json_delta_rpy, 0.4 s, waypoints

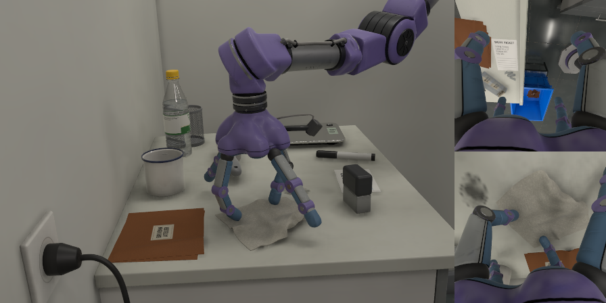R 724 -420 19, -1 1 -100, 98 -21 -1, 71, tips 0 -46 179, 146 0 157, -1 45 179, -144 0 159. L 737 258 187, 0 0 -100, 0 -100 0, 195, tips 0 110 179, 110 0 179, 0 -110 179, -110 0 179. Camera 1394 99 408, -72 -62 -32, -64 77 -6

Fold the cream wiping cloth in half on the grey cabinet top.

{"right": {"position": {"x": 11.2, "y": 39.1, "z": -1.4}, "rotation": {"roll": -0.3, "pitch": -0.1, "yaw": -8.6}, "thumb": {"thumb_x": 0.0, "thumb_y": 0.0, "thumb_z": 0.1}, "index": {"index_x": -0.4, "index_y": 0.0, "index_z": 0.6}, "middle": {"middle_x": 1.2, "middle_y": 0.9, "middle_z": 0.9}, "ring": {"ring_x": -2.5, "ring_y": 0.0, "ring_z": -2.4}}, "left": {"position": {"x": 0.2, "y": 0.0, "z": -0.1}}}
